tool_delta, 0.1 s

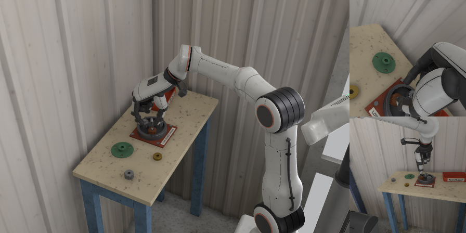R -70 1049 1209, 0 100 0, -100 0 5, 16, tips 22 40 176, 23 93 178, 8 62 105, -14 57 94, -31 55 85. Camera 1880, 1 65 76, 100 -2 0

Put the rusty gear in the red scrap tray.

R496495502501500492501t500500500i500501500m500500500r500500500l500500500
